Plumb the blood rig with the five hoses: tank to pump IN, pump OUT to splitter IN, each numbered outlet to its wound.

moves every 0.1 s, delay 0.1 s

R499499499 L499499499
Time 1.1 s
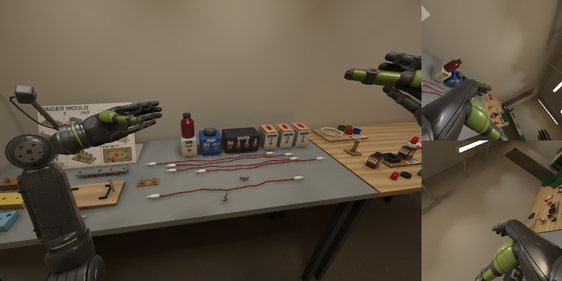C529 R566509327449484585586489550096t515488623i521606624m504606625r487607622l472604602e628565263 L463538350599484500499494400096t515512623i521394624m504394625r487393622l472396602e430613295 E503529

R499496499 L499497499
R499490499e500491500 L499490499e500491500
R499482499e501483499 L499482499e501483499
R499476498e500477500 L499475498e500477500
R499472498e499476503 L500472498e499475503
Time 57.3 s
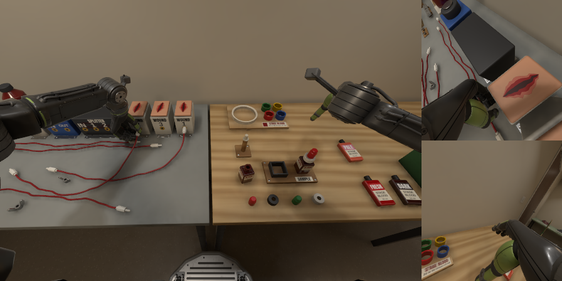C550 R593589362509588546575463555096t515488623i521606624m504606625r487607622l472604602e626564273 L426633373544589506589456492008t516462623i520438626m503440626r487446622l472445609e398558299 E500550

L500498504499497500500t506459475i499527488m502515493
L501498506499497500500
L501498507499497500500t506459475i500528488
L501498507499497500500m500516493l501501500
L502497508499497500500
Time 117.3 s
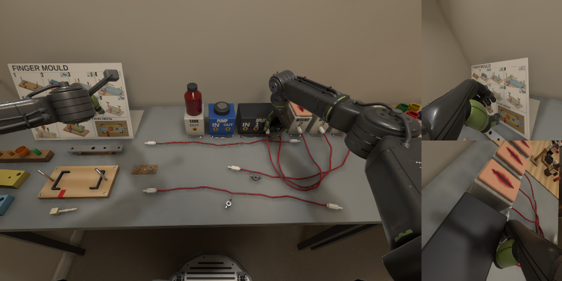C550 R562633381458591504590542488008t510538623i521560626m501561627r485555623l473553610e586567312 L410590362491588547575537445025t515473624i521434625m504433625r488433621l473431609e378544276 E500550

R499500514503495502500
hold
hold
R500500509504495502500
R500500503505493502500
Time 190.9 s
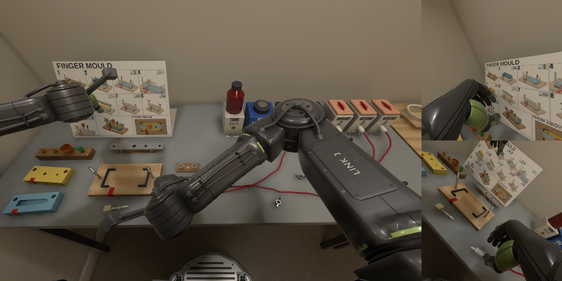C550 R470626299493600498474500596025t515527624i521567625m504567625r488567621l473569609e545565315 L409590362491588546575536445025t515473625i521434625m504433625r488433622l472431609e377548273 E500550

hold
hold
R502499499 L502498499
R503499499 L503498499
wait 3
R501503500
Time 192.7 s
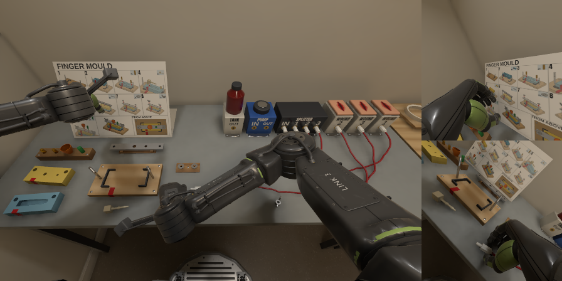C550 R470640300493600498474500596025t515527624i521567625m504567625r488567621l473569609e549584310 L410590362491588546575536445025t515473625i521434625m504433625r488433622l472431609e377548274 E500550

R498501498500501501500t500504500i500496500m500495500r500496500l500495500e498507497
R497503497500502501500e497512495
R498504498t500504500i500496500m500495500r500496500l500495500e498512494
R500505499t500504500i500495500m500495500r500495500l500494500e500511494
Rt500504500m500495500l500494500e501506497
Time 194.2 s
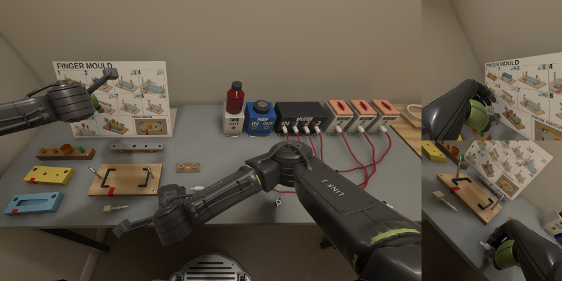C550 R468642300492600498475500597009t515536623i521560625m503560624r488555622l472557610e549589307 L410590362491588546575536445025t515473625i521434625m504433625r488433622l472431609e377548274 E500550

hold
R502495499e501504498
R502487499e502502499
R504475502m501488496r500498500l500499500
R508466506500501500500
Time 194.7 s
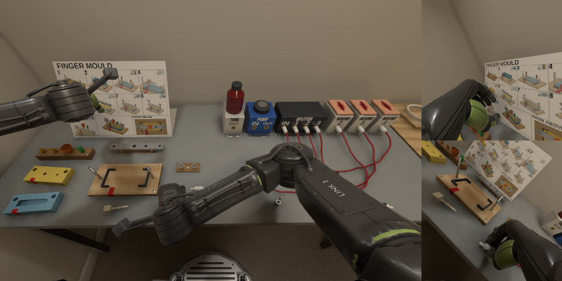C550 R469640300492600498475500597009t515536624i524559625m504560625r488555622l472556610e550590307 L410590362491588546575536445025t515473625i521434625m504433625r488433622l472431609e377547274 E500550

R515460511500503500500
R520458517499504501500e518479510
R524459522499504501500t504535483i496480492r500497499l500499500e524477510
R527461525499505501500e527478507
R528462526499506501500e529470507
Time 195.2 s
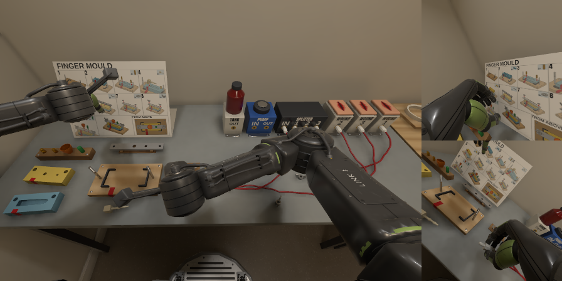C550 R477619308491600497480501598009t515536624i524559625m505560626r487555623l472555610e558580312 L410590362491588546575536445025t515473625i521434625m504433625r488433622l472431609e377547274 E500550

R528463526499506501500i496479491m500487494l500499500e529457507
R528462526498505501500e530462503
R527461526498505500500e527473499
R527462527499506500500e525478497
R528462527499506501500e525478495
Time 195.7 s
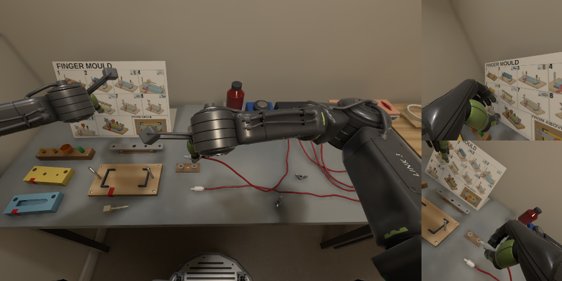C550 R492598323489599495491504600009t516536624i518560626m505559626r487552622l472553610e574563314 L410590362491588546575536445025t515473625i521434625m504433625r488433622l472431609e377548273 E500550

R528462526499506501500
R528462526499506501500
R528463526499505501500
R528462526499505501500
R530464525499505500500
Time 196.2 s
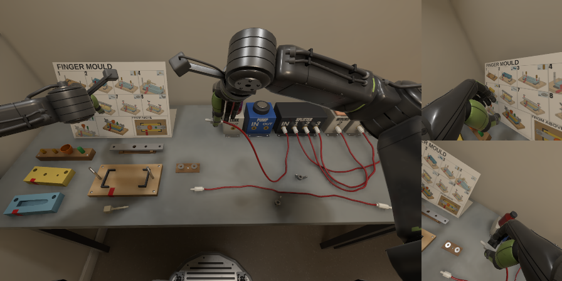C550 R508576339485599494503506600009t516536624i518560626m504559626r487552622l472553610e588551310 L410590362491588546575536445025t515473625i521434625m504433625r488433622l472431609e377548273 E500550

R533467524499505500500
R538473520
R544478516500502500500
R548485512
R551489510501500500500
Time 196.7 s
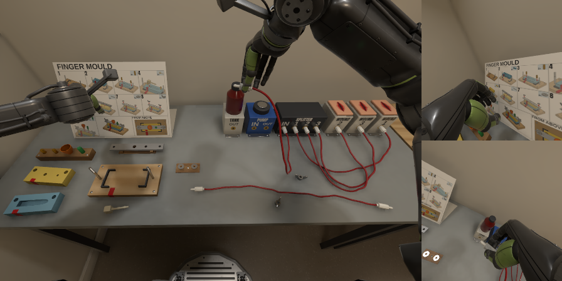C550 R526562350485599493509508599009t516536624i518560626m504559626r487552622l472553610e596547305 L410590362491588546575536445025t515473625i521434625m504433625r488433622l472431609e377548273 E500550

R553490510501499500500e530502478
R553490509e527500478
R552489509e522499480
R552489510500499499500
R552491509
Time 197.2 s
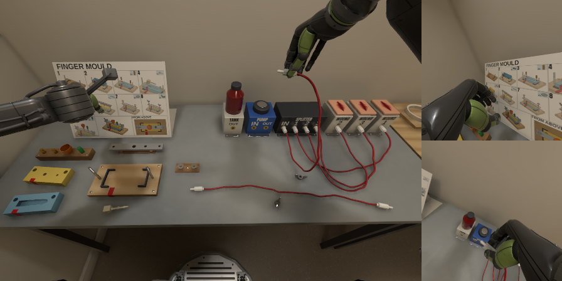C550 R554556356484599494508508599009t516536624i518560626m504559626r487552622l472553610e611546294 L409590362491588546575537445025t515473625i521434625m504433625r488433622l472431609e376548273 E500550

R551492508501500500500
R549499505500503501500
R548507501498507501500
R545517497497511501500
R543524493497515502500
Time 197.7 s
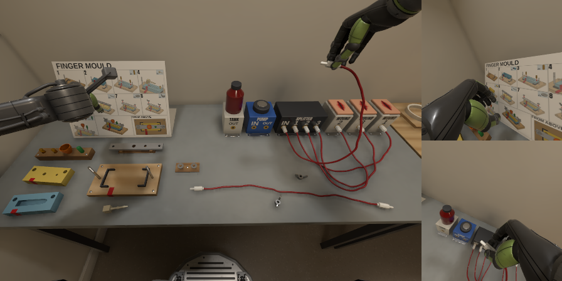C550 R581554360483598493512509599009t516536624i518560626m504559626r487552622l472553610e619548285 L409589362491588546575536445025t515473625i521434625m504433625r488433622l472431609e376547273 E500550

R541528491497517503500e516510476
R541530490496517503500e514508476
R541531490496517503500e512510478 Le501501502
R540531490496517502500
R536527491496516502500
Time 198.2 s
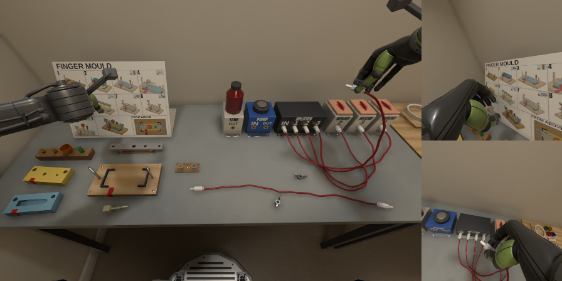C550 R604571356476597492541517590009t516536624i518560626m504559626r487552622l472553610e627554272 L409590362491588546575536445025t515473625i521434625m504433625r488433622l472431609e376548273 E500550

R531524492497514502500
R522517494498510501500
R514510496498506501500
R505503498499503500500
hold
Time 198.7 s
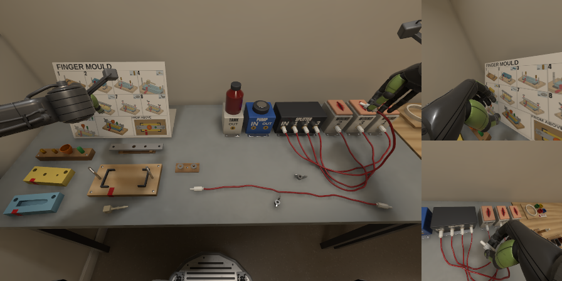C550 R619583353470595493559524577009t516536624i518560626m504559626r487552622l472553610e630557265 L409590362491588546575536445025t515473625i521434625m504433625r488433622l472431609e376548273 E500550

hold
hold
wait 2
R498499499
hold
hold
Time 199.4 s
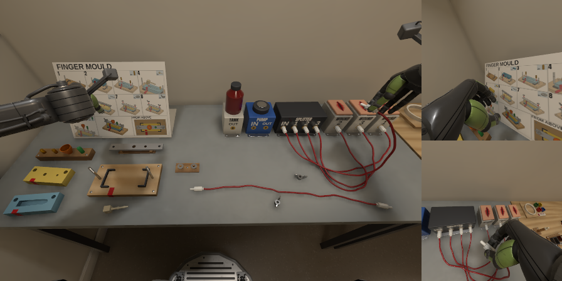C550 R619583352471595493560524577009t516536624i518560626m504559626r487552622l472553610e630557265 L409590362491588546575537445025t515473625i521434625m504433625r488433622l472431609e376548273 E500550

R499498498
hold
R499499499500500501500
R496503499500502501500
R491507499499504501500
R483515499498508501500
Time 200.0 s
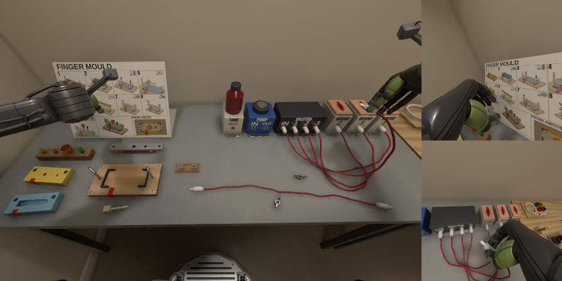C550 R618584352470595493560524576009t516536624i518560626m504559626r487552622l472553610e630557265 L409590362491588546575537445025t515473625i521434625m504433625r488433622l472431609e376548273 E500550

R476522499497512502500
R470528499496515503500
R467531498496517503500
R465533498496517503500
R465533499496517503500e491510517
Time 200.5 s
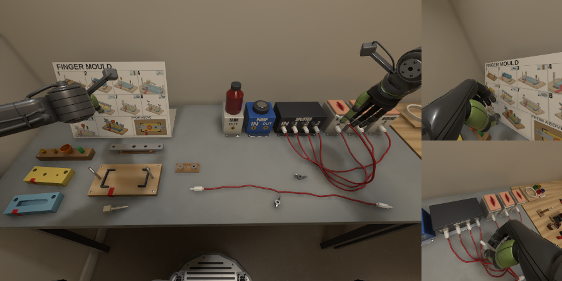C550 R605597352464593495575531559009t516536624i518560626m504559625r487552622l472553610e628561269 L409590362491588546575536445025t515473625i521434625m504433625r488433622l472431609e376548273 E500550

R465533499496518503500
R466532499496518503500
R466532498496517503500
R466532498496517503500
R468529498496516503500
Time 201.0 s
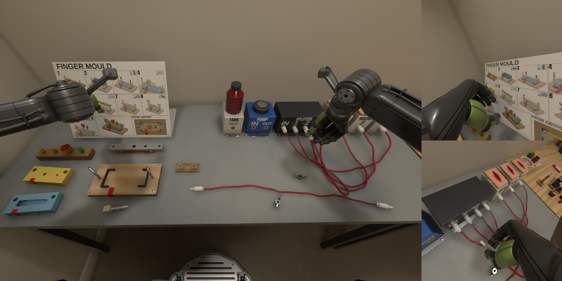C550 R586615352459591501587539529009t516536624i518560626m504559625r487552622l472553610e622568278 L409590362491588546575536445025t515473625i521434625m504433625r488433622l472431609e376548273 E500550

R474524499496513502500
R482517499498509502500
R489511499499506501500
R495504499499503501500
hold
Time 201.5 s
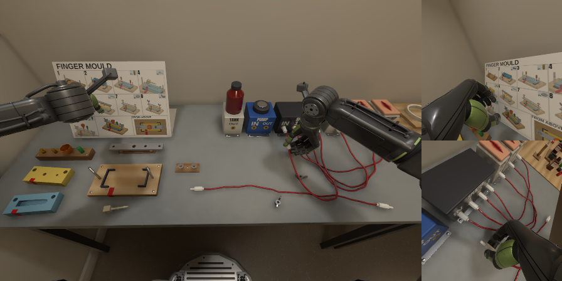C550 R573628352456590506590543507009t516536624i518560626m504559625r487552622l472553610e615575285 L409590362491588546575536445025t515473625i521434625m504433625r488433622l472431609e376548273 E500550

R501499499500500500500
hold
R500499499
R497500503
R493502508501499500500
R488506516501498500500
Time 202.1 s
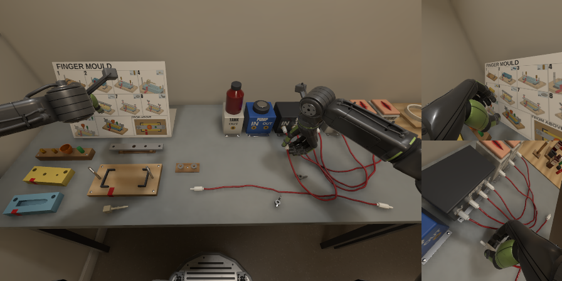C550 R572628353456590505590544506009t516536624i518560626m504559625r487552622l472553610e614576286 L409590362491588546575536445025t515473625i521434625m504433625r488433622l472431609e376548273 E500550

R484508522501498500500
R482509525502498500500
R483508526502497500500e477501520
R487506524
R492503520501499500500
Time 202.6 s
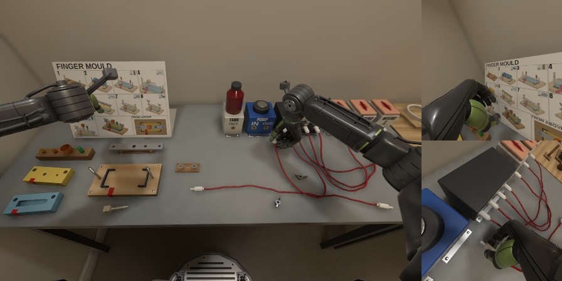C550 R564633365455589505589544511009t516536624i518560626m504559625r487552622l472553610e604578295 L410590362491588546575536445025t515473625i521434625m504433625r488433622l472431609e376548273 E500550

R497501516
R500499513
R501499510
R500499508
R500499505
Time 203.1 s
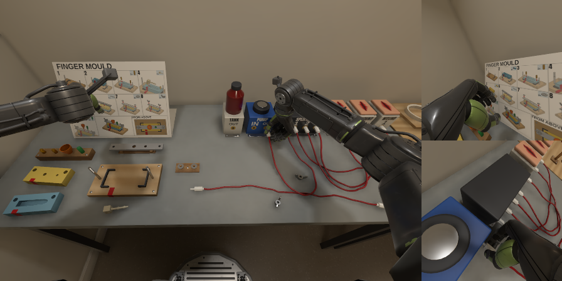C550 R562634375455589505589544512009t516536624i518560626m504559625r487552622l472553610e596578301 L410590361491588546575536445025t515473625i521434625m504433625r488433622l472431609e376548273 E500550

R500498502
hold
R502500501
R502500501
hold
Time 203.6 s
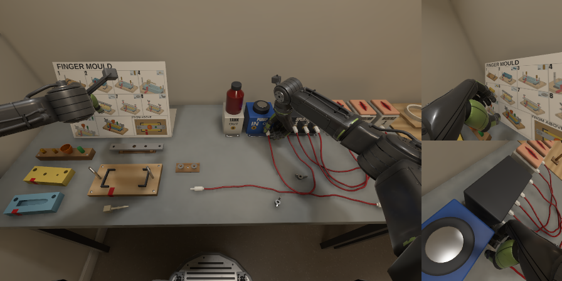C550 R562634376455589505589544513009t515536624i517560626m504559626r487552622l472553610e595578302 L410590362491588546575536445025t515473625i521434625m504433625r488433622l472431609e376548273 E500550

R501499500
R501499498
R501499495
R501498495
R500495497
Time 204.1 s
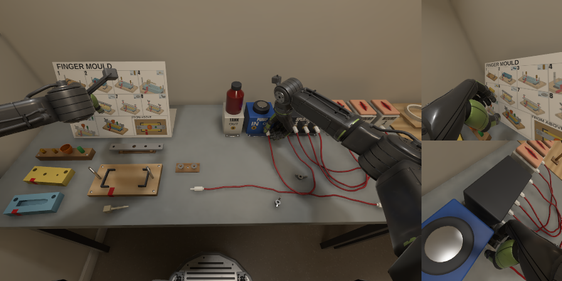C550 R562634375456589505589544513009t516536624i517560626m504559626r487552622l472553610e596578301 L410590362491588546575536445025t515473625i521434625m504433625r488433622l472431609e376548273 E500550

R500495501
R500497504
hold
hold
hold
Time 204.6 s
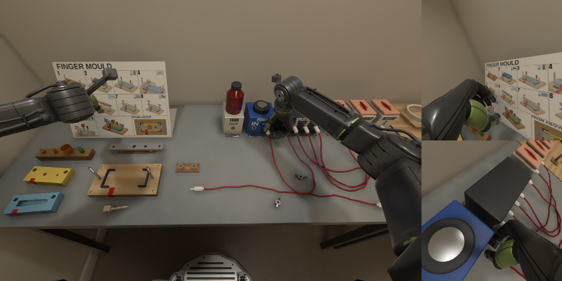C550 R562633376456589505589544512009t515536624i517560626m504559625r487552622l472553610e595578301 L409590362491588546575536445025t515473625i521434625m504433625r488433622l472431609e376548273 E500550

R501499502500502500500t505539479i502474489m500486494r500499500
R500498504499503500500t506542475i502472487m500485493
R499498506499504501500t506543474
R499498507499504501500i499471487l500499500
R499497508499504500500m502484493
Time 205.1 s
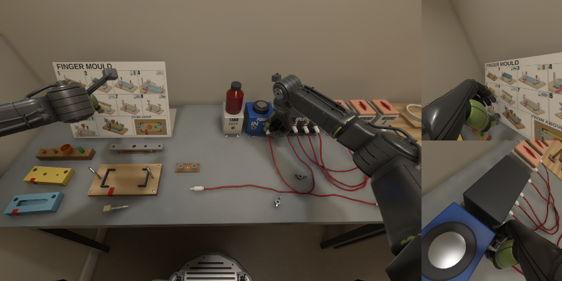C550 R561633378455589505589544507008t515537624i521560626m503559626r487553622l472553610e593577303 L409590362491588546575537445025t515473625i521434625m504433625r488433622l472431609e376548274 E500550

R499497508499503500500
R499497509500503501500
R498497511500504501500
R498496512500504500500
R498496513500504500500
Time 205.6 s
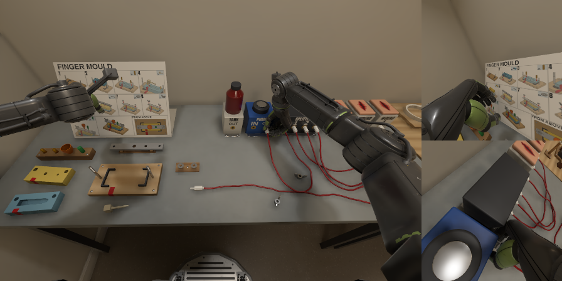C550 R561634380456590504590544499009t512537623i520560626m503560627r487555623l472552610e588577307 L409590362491588546575537445025t515473625i521434625m504433625r488433622l472431609e376548275 E500550

R497496515500504501500
R497496514500503501500t509544474i499471486m501482491r502490495l500499500
R498496514
hold
hold
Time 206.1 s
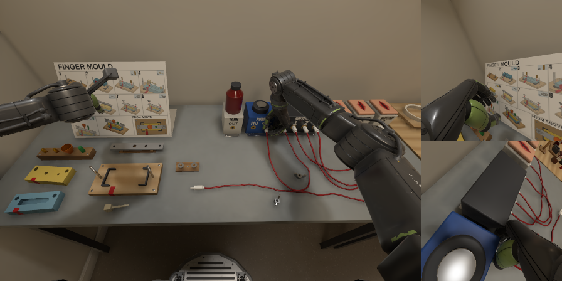C550 R561634382456590506589544492008t511537623i520559626m501560627r487554623l472552610e584576310 L409589363491588546575537445025t515473625i521434625m504433625r488433622l472431609e376548275 E500550

hold
R498496509502495501500
R499496504503493501500
R499497499503492500500
R499497496503492500500
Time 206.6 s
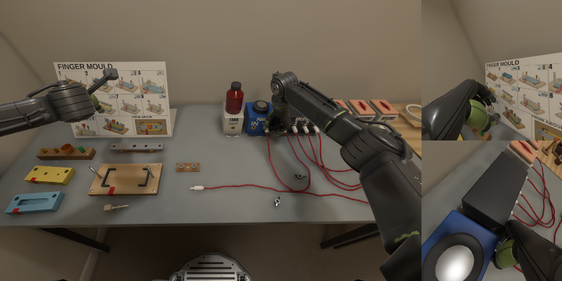C550 R561634380456589507590545498008t513536624i521559626m500559626r487553622l472551610e587577307 L410590362491588546575536445025t515473625i521434625m504433625r488433622l472431609e376548274 E500550

R499497496502494500500
R498496497500496500500
hold
hold
R500498498500500500500
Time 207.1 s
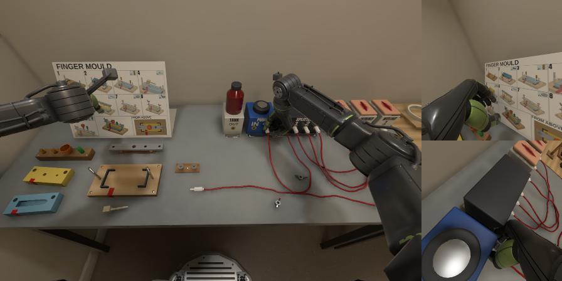C550 R561633378455589507589545503008t515536624i521560627m501558626r487551622l472551610e592578303 L409590361491588546575536445025t515473625i521434625m504433625r488433622l472431609e376548273 E500550

hold
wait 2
Rt506545474m504484492r501494497
R500497497t505538481i498477490m504487494r501498498l500503500
R500496497499498499500t501516494i499491496m503496497r500507500l499509500
Rt499495500i499504499m501505499r500512500l500512500
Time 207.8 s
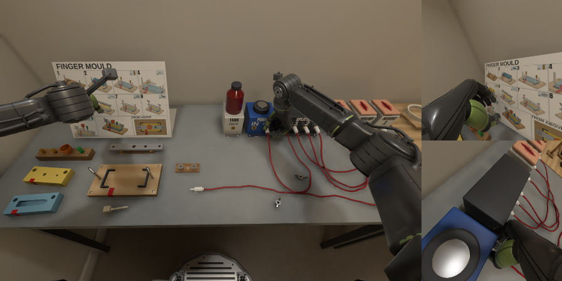C550 R561633378455589507589545503008t516536624i522560627m502558626r487551621l472552610e592578303 L409590361491588546575536445025t515473625i521434625m504433625r488433622l472431609e376548272 E500550

R500497497t499490501i499506499m501507499r500510500l500513500
Rt499489501i499505499m501507499r500510500l501509500
Rt499492500i500504498l501506500
Rt500498500i500501500m500501500
hold
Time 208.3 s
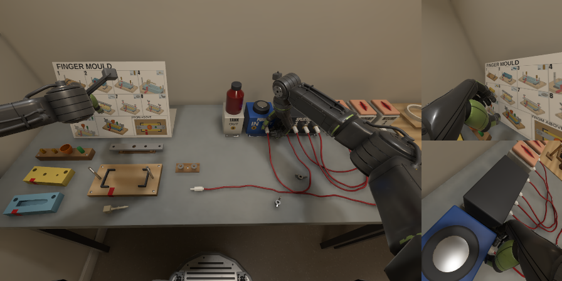C550 R561633378455589506590544504026t515527625i521566625m504567625r488565621l472567610e592577303 L409590361491588546575536445025t515473625i521434625m504433625r488433622l472431609e376548273 E500550

Rt500501500m500499500
R501498499
R503495498
R505492496
R508484491500499500500
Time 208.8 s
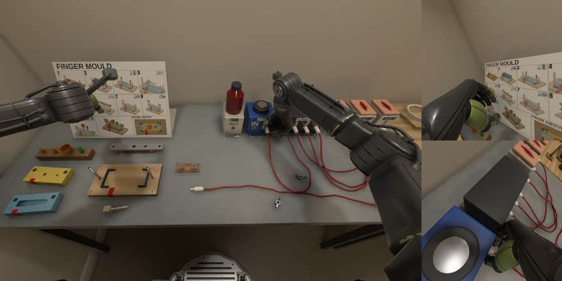C550 R562632378456589506590544504025t515527624i521567626m504567625r488567621l473569610e592577303 L410590361491588546575536445025t515473625i521434625m504433625r488433622l472431609e376548273 E500550

R510476486501499499500
R511469481503498497500
R510463475504496495500
R508461470505495493500
R507461468506494492500
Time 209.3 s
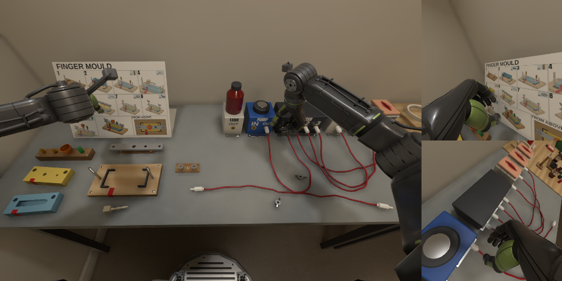C550 R567619370459591508591540509025t515527624i521567626m504567625r488567621l473569610e602573298 L409590361491588546575536445025t515473625i521434625m504433625r488433622l472431609e376548273 E500550

R507462467506493491500e523479485
R507462466506493491500e524468484
R507467468505494492500e521467484
R506472473504495494500e514472487
R504479480503497496500e511481489
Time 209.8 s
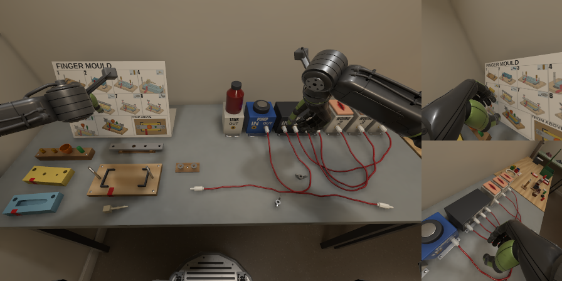C550 R571598353473595515594523524025t515527624i521567626m504567625r488567621l473569610e615560289 L409589362491588546575536445025t515473625i521434625m504433625r488433622l472431609e376548273 E500550

R503487487501498498500
R502494494500499499500
hold
R500499499
hold
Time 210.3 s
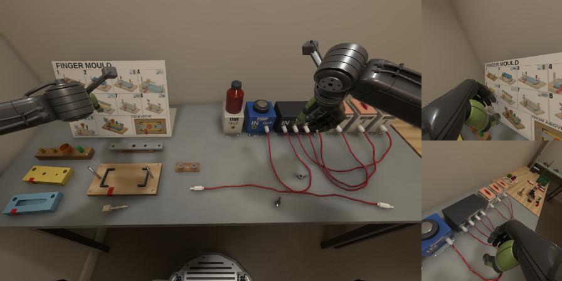C550 R572592347477596517594518528025t515527624i521567626m504567625r488567621l473569610e619554286 L410589362491588546575536445025t515473625i521434625m504433625r488433622l472431609e376548273 E500550

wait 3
R500500500
hold
hold
R501499499
hold
R499499498
R495500497500498500500
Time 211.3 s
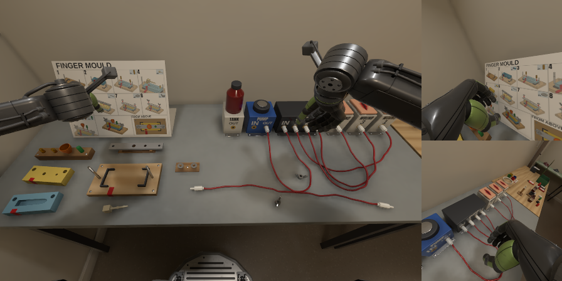C550 R572592347477596517594518528025t515527624i521567626m504567625r488567621l473569610e619554286 L409589362491588546575536445025t515473625i521434625m504433625r488433622l472431609e376548273 E500550

R489502495500495499500
R481505492501491498500
R473508489501487497500
R466509486501484497500
R462510484501483497500e487500514
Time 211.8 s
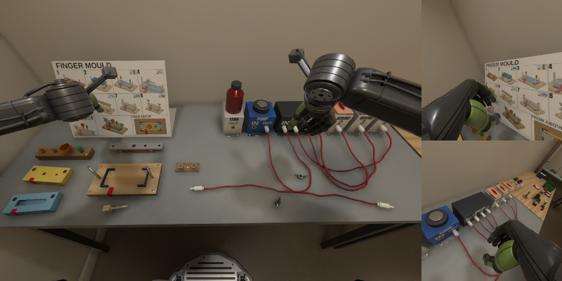C550 R564595344477596515591515540025t515527624i521567626m504567625r488567621l473569610e616555288 L409589362491588546575536445025t515473625i521434625m504433625r488433622l472431609e376548273 E500550

R461511484501482497500e484492516
R460511485501482497500e484494517
R461512484500482497500
R461510484500482497500
R462511484501482497500
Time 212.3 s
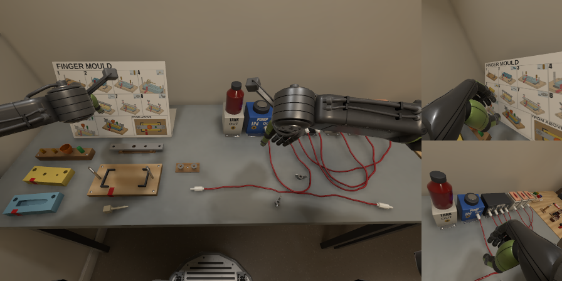C550 R542602336479597509573509568025t515527624i521567626m504567625r488567621l473569610e608555297 L410590362491588546575536445025t515473625i521434625m504433625r488433622l472431609e376548273 E500550

R461511484501482497500
R461511484501482497500
R462511485501482497500e472505516
R462511484500482498500e470501515
R461511484500482498500
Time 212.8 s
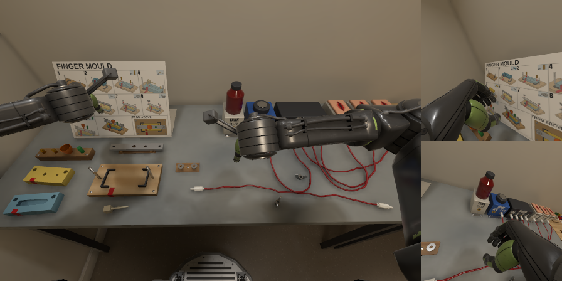C550 R521609328484599504546504589025t515527624i521567626m504567625r488567621l473569610e593559307 L410590362491588546575536445025t515473625i521434625m504433625r488433622l472431609e377548273 E500550

R462512484501482497500
R465514486501483497500
R469519487501483497500
R474523489501484498500
R480524491501487499500e484510502
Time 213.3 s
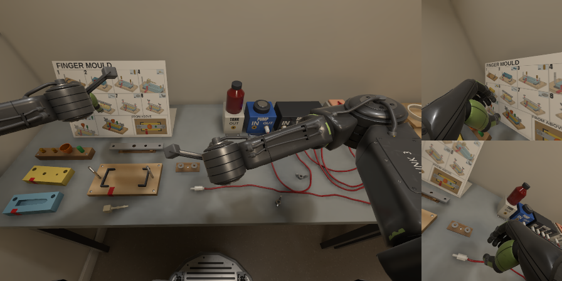C550 R501617320490599500514501599025t515527624i521567626m504567625r488567621l473569610e576562313 L410589362491588546575536445025t515473625i521434625m504433625r488433622l472431609e377548273 E500550

R486521493500490499500
R491514495500494499500
R496508497
R499503498
hold
